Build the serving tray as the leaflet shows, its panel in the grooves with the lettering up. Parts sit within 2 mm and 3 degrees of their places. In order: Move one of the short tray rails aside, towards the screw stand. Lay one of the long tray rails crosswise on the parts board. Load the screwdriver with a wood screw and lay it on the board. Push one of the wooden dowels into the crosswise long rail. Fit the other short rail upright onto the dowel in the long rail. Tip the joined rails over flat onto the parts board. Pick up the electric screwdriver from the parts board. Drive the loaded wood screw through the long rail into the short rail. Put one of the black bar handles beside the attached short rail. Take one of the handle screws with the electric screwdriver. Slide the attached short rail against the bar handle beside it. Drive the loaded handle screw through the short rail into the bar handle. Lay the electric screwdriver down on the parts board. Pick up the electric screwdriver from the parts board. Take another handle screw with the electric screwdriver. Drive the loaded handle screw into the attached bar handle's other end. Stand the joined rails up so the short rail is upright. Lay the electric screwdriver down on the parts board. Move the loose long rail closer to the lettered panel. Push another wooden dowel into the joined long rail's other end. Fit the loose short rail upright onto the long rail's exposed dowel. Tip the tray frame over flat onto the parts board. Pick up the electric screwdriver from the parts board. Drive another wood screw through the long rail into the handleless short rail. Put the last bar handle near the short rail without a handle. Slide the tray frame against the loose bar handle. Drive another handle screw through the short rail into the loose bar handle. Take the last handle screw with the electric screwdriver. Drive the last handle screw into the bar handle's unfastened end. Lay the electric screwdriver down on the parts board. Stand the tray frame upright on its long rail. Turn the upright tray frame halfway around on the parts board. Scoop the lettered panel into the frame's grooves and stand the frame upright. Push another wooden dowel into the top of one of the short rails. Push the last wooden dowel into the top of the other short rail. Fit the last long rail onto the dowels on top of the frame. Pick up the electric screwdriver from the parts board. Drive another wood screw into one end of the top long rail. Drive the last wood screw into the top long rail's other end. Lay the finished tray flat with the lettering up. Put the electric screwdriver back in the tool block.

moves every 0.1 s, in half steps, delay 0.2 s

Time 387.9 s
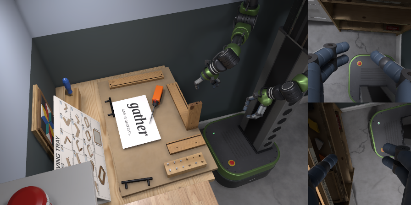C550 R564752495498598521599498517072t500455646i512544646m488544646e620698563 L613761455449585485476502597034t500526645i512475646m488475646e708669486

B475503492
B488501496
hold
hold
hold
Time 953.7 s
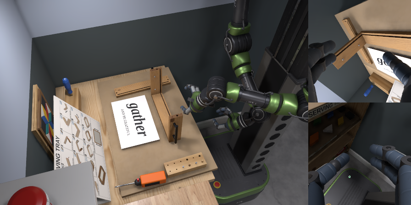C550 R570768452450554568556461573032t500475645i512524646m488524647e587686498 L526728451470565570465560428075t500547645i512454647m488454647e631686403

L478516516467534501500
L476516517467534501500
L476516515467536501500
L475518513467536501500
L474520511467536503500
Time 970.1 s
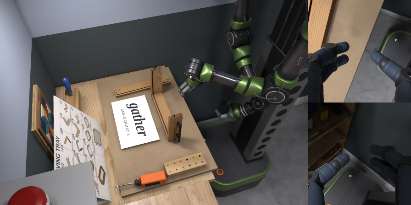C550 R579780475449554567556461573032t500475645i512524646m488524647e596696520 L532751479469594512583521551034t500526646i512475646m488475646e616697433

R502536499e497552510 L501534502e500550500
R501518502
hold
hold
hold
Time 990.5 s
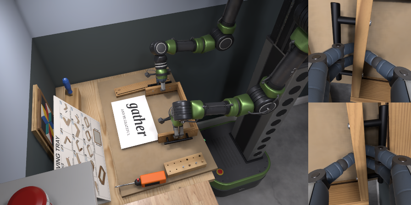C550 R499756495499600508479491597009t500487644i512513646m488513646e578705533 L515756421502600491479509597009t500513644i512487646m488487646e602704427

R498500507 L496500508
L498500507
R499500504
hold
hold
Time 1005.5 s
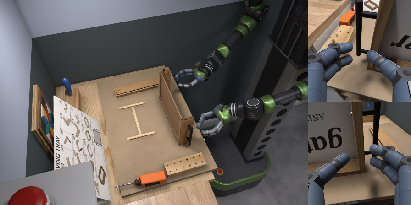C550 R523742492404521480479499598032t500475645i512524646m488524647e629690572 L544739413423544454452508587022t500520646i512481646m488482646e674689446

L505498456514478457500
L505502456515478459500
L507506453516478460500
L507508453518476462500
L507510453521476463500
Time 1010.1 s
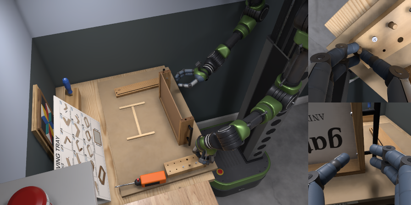C550 R523742492404521480479499598032t500475645i512524646m488524647e629690572 L543757387500600500412500548000t500508645i512491647m488495645e625706433

Lt500493497
hold
Li500510496
hold
hold
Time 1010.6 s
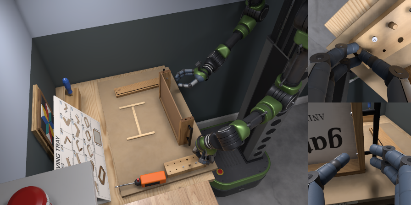C550 R523742492404521480479499598032t500475645i512524646m488524647e629690572 L543757387500600500412500548000t500507644i512491647m488497644e625706433

hold
hold
hold
hold
L500482500
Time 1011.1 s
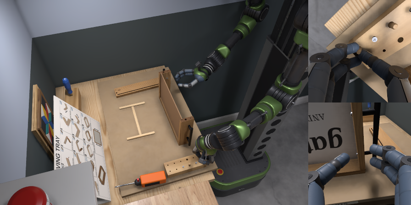C550 R523742492404521480479499598032t500475645i512524646m488524647e629690572 L543757387500600500412500548000t500507644i512491647m488497644e625706433

L503464501
L505440507
L512428515499502503500
L526420544494510502500
L539418573491516503500
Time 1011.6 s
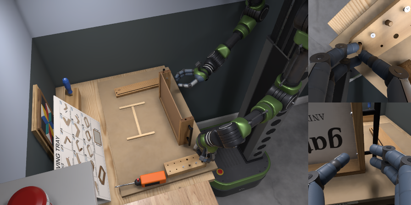C550 R523742492404521480479499598032t500475645i512524646m488524647e629690572 L543749388500600499412500548000t500507644i512491647m488497644e625706434

L538422601491522503500
L526426616492524503500
L506434623496526501500
L486440626501526502500
L467448627504526501500t500494497
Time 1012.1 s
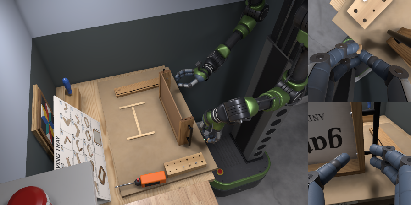C550 R523742492404521480479499598032t500475645i512524646m488524647e629690572 L549733407497600493420501560000t500507644i512491647m488497644e636705439

L455456629508526499500
L444460628508524499500
R500500500 L437464627510524499500
L432464626510524499500
L429466623509524497500
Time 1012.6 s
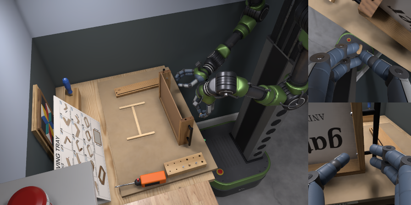C550 R523742492404521480479499598032t500475645i512524646m488524647e629690572 L540724433496600497432500573000t500507644i512491647m488497644e631706432

L425468622509526497500
L422468619509526497500
L420466620508526497500
L421464617506526498500
L421460617502526499500t500495498i500511495
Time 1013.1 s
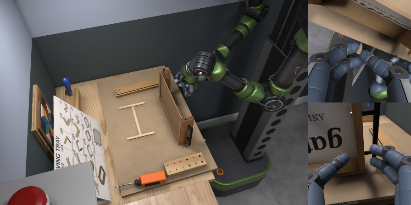C550 R523742492404521480479499598032t500475645i512524646m488524647e629690572 L524717458499600503446497584000t500507644i512491647m488497644e609705433

L421456613497528499500
L426452607493528498500
L432450596489528498500
L447454578489524498500
L461462558489520500500
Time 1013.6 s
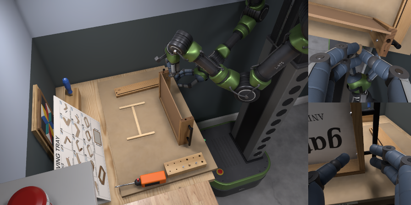C550 R523742492404521480480499598032t500475645i512524646m488524647e629690572 L508709481501600499463501593000t500507644i512491647m488497644e584698443

L480476533
L493486515496506501500
hold
hold
hold
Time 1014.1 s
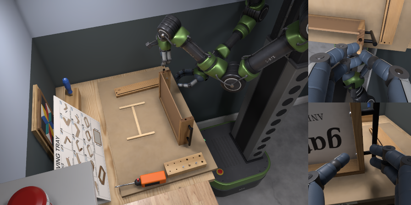C550 R523742492404521480479499598032t500475645i512524646m488524647e629690572 L503704488501600494472506596000t500507644i512491647m488497644e576692449

hold
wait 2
L505498496
hold
hold
L504500499
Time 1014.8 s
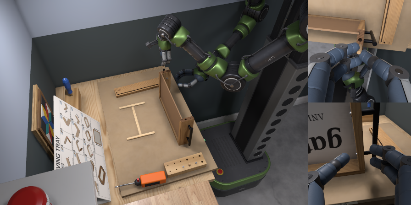C550 R523742492404521480479499598032t500475645i512524646m488524647e629690572 L503704488501600494472506596000t500507644i512491647m488497644e576692448

hold
hold
L504512499
L504524499498500501500
L504536499
L504536501497500503500
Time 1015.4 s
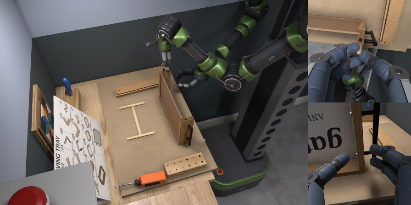C550 R523742492404521480479499598032t500475645i512524646m488524647e629690572 L503706488501600494472506596000t500507644i512491647m488497644e577693448

L504524499
L504512499
hold
hold
hold
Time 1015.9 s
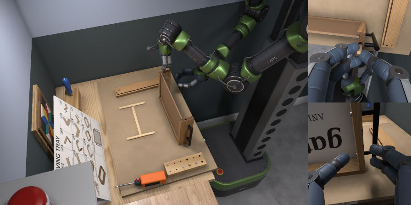C550 R523742492404521480479499598032t500475645i512524646m488524647e629690572 L503710488500600492472507596000t500507644i512491647m488497644e579694448

L504502499
L504506499
L502510499
L502510499
hold
hold
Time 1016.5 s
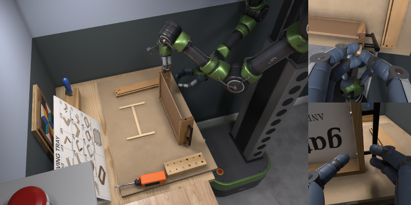C550 R523742492404521480479499598032t500475645i512524646m488524647e629690572 L503712488500600492472507596000t500507644i512491647m488497644e580694448

L504500499
hold
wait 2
Lt500498499i500506497m500501499
Lt500499500i500501500m500501500
Lt500501500i500498500m500498500
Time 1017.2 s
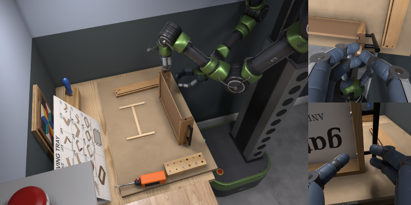C550 R523742492404521480479499598032t500475645i512524646m488524647e629690572 L503713488500600492472507596000t500508645i512491647m488497644e580695447

Lt500503500i500497500m500497500
Lt500504499i500496499m500495500
Lt500507500i500495500m500492501
Li500496500m500491502
Lt500504501i500498500
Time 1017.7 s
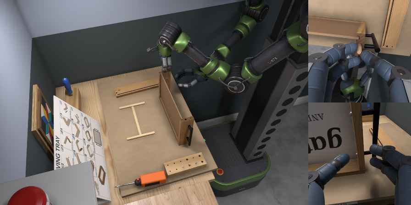C550 R523742492404521480479499598032t500475645i512524646m488524647e629690572 L503713488500600492472507596008t500513645i512486647m488491645e580695448

Lm500495501
Lm500497501
hold
hold
L502484499
L503472497
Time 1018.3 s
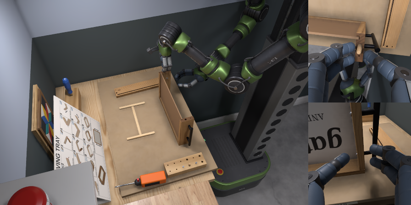C550 R523742492404521480479499598032t500475645i512524646m488524647e629690572 L503713488500600492472507596014t500516645i512485646m488485647e580695448

L502470487
L504478475
L503492471
L504504475
L503508484
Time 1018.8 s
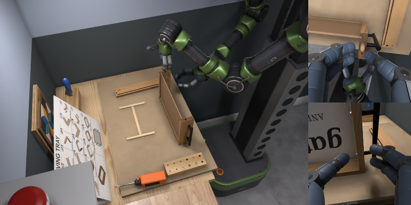C550 R523742492404521480479499598032t500475645i512524646m488524647e629690572 L503708485500600493472507596014t500516645i512485646m488485647e579694447

hold
hold
L503500497
hold
hold
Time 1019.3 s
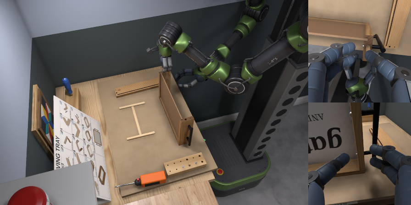C550 R523742492404521480479499598032t500475645i512524646m488524647e629690572 L503709484500600493472507596015t500517646i512485646m488485647e579694446

L503502497
L503508497
L503510497
L503512497
hold
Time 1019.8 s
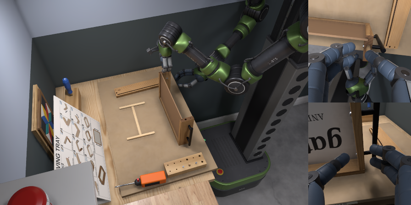C550 R523742492404521480479499598032t500475645i512524646m488524647e629690572 L503710484500600493472507596015t500517645i512485646m488485647e579695446

L502512495
hold
L502512495
L502512495
L502514495
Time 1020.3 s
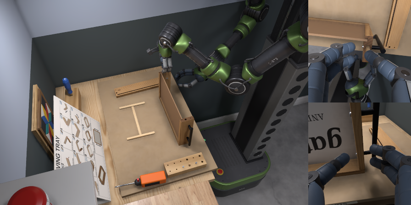C550 R523742493404521480479499598032t500475645i512524646m488524647e629690572 L503710484499600493472506596015t500517645i512485646m488485647e580695446

Lt500500501
L502514495
hold
L502514493
hold
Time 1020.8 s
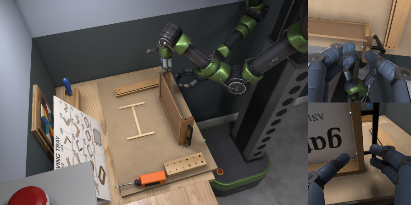C550 R523742492404521480479499598032t500475645i512524646m488524647e629690572 L503711484499600494472506596014t500516645i512485646m488485647e580695446

L504514492
Lt500501502
L502516493
hold
hold
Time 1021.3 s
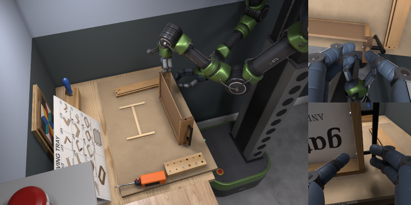C550 R523742493404521480479499598032t500475645i512524646m488524647e629690572 L503711484499600494472506596015t500516646i512485646m488485647e580695446

L502514495
hold
hold
L501498496499500498500
L503496497
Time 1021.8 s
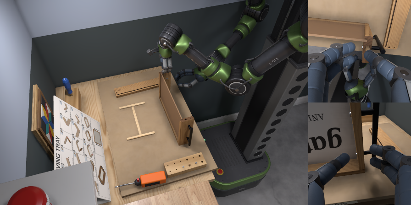C550 R523742492404521480479499598032t500475645i512524646m488524647e629690572 L503711484499600494472506596014t500516646i512485646m488485647e580695446

L503492501497500499500
L503488509497500499500
L505488520t500500499
L505492526
L506498521t500500499
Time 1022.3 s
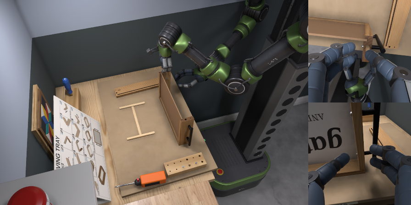C550 R523742492404521480479499598032t500475645i512524646m488524647e629690572 L503709485500600493472507596015t500517646i512485646m488485647e579694447

hold
hold
hold
hold
L504498486
L502500476
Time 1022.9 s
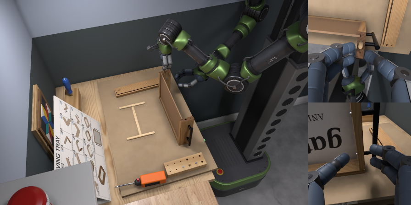C550 R523742492404521480479499598032t500475645i512524646m488524647e629690572 L503709488500600493472507596015t500517646i512485646m488485647e579694448

L503504471
L502510476
hold
hold
hold
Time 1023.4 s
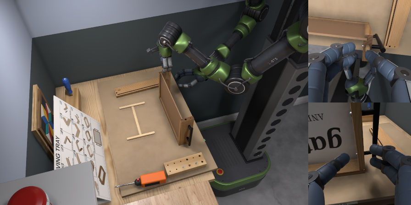C550 R523742492404521480479499598032t500475645i512524646m488524647e629690572 L503711484500600493472507596016t500518646i512485646m488485647e580695446

Lt500498499
hold
hold
L503504497
L503508497
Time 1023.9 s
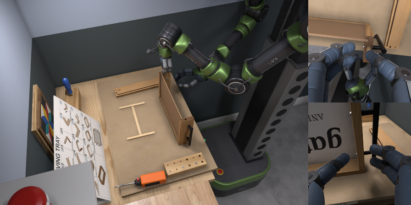C550 R523742492404521480479499598032t500475645i512524646m488524647e629690572 L503711484500600493472507596016t500518646i512485646m488485647e580695446

L503512497t500498500
L502514495t500498500
L504514494
L504516494
hold
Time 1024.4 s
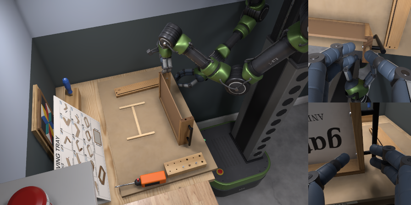C550 R523742493404521480479499598032t500475645i512524646m488524647e629690572 L503711484499600494472506596014t500516645i512485646m488485647e580695446

L504518492
Lt500500501
L504516492
L504516492t500500502
hold
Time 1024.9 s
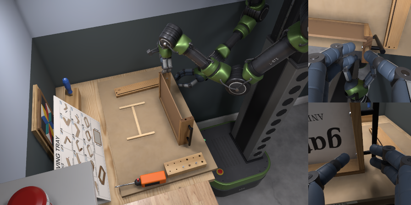C550 R523742493404521480479499598032t500475645i512524646m488524647e629690572 L503711484499600494472506596014t500516644i512485646m488485647e580695445

L504518492t500501502
hold
hold
Lt500502502
hold
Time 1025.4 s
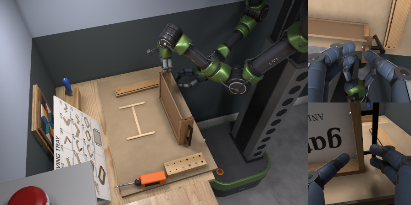C550 R523742493404521480479499598032t500475645i512524646m488524647e629690572 L503711484499600494472505596014t500515645i512485646m488485647e580695445

hold
hold
Lt500502501
hold
Lt500503501
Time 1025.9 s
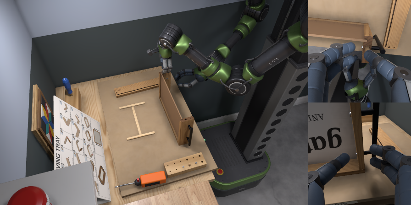C550 R523742492404521480479499598032t500475645i512524646m488524647e629690572 L503711484499600494472505596014t500516646i512485646m488485647e580695445

hold
hold
L501492497
L503482497
L503472497t500502502
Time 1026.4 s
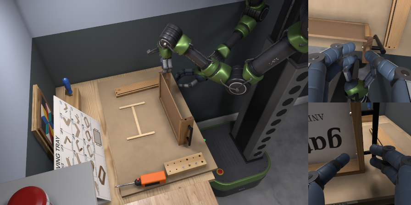C550 R523742492404521480479499598032t500475645i512524646m488524647e629690572 L503711484499600494472506596015t500517645i512485646m488485647e580695445

L502464499t500499500
L503470501t500498499
L504482501
hold
hold
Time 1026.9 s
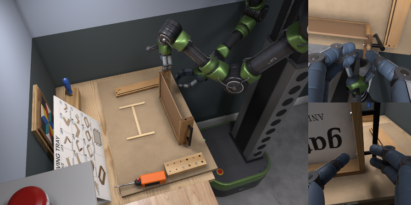C550 R523742492404521480479499598032t500475645i512524646m488524647e629690572 L503706484500600493472507596015t500517646i512485646m488485647e578694446

hold
L498504477500492500500t500503500i500496500m500496500
L493508451502484499500
L488514417502472499500t500503500i500497500
L483520393502466499500
L479524376503460501500
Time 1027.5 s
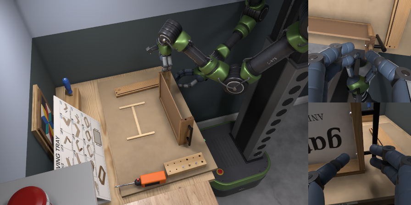C550 R523742492404521480479499598032t500475645i512524646m488524647e629690572 L502707480501600493467507594020t500519646i512482646m488482647e579695444

L478524368503458501500
L479526365503456501500
L481526364503458501500
L485530363503458501500
L490532364501458502500
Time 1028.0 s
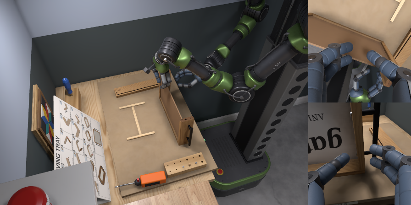C550 R523742492404521480479499598032t500475645i512524646m488524647e629690572 L497712451503600496439505579022t500520646i512481646m488481647e582697434

L496536363501458502500
L503538365501458502500
L514544367501458502500
L526548372501458502500
L542556379501458502500
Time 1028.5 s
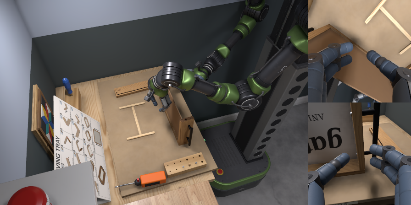C550 R523742492404521480479499598032t500475645i512524646m488524647e629690572 L496720423503600499418503558022t500520646i512481646m488481647e587699426

L553560388499458503500
L567564397499456503500
L576566405499456503500
L585568412499456503500
L590570419499458503500
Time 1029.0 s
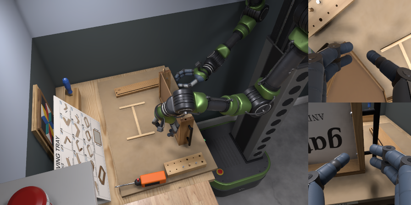C550 R523742492404521480479499598032t500475645i512524646m488524647e629690572 L505731402502600500406502533022t500520646i512481646m488481647e600703423

L589566428498460501500
L584562438498464501500
L570550452498470501500
L555538463498478501500
L533522480498486501500
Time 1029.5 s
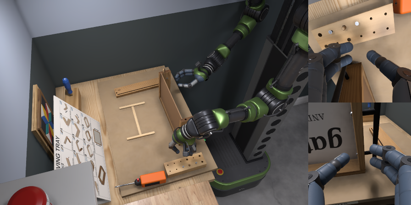C550 R523742492404521480479499598032t500475645i512524646m488524647e629690572 L523745387501600501400500505022t500520646i512481646m488481647e615706427

L517510490
hold
hold
hold
hold
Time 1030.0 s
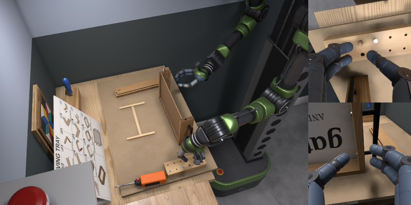C550 R523742492404521480479499598032t500475645i512524646m488524647e629690572 L528749383500600500400500497022t500520646i512481646m488481647e618706429

hold
L501500502
L499500503
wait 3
L500516500t500497500i500503500m500503500
L500534500t500492497i500505498m500506498
L500544500t500497500i500502500m500503500
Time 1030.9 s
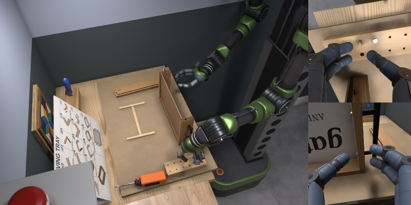C550 R523742492404521480479499598032t500475645i512524646m488524647e629690572 L528749383500600500400500497021t500520646i512482646m488481647e618706428

L501540502t500492497i500506498m500506498
L501526502t500502501i500499501m500499501
Li500499501
hold
hold
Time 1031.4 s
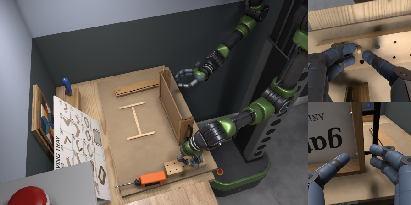C550 R523742492404521480479499598032t500475645i512524646m488524647e629690572 L528756383500600500400500497013t500515645i512485646m488485646e618706429

hold
Lt500496500i500505500m500505500
hold
Lt500496500i500505500m500505500
Lt500496500i500505500m500505500
Lt500496500i500505500m500505500
Lt500496500i500505500m500505500
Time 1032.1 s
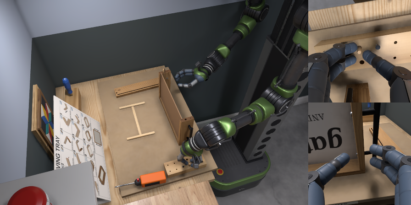C550 R523742492404521480479499598032t500475645i512524646m488524647e629690572 L528756383500600500400500497006t500512645i512489647m488490647e618706429

Lt500500501i500501500m500502500
L502500499t500497498i500503498m500502498
Lt500494497i500506497m500504498
Lt500491495i500508496m500505497
L503498501
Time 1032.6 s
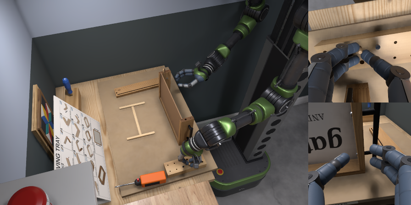C550 R523742492404521480479499598032t500475645i512524646m488524647e629690572 L528757383500600500400500497000t500509645i512491647m488495645e618706429

L503498501t500493497i500509496m500503498
Lt500494498m500502499
hold
hold
L502486499
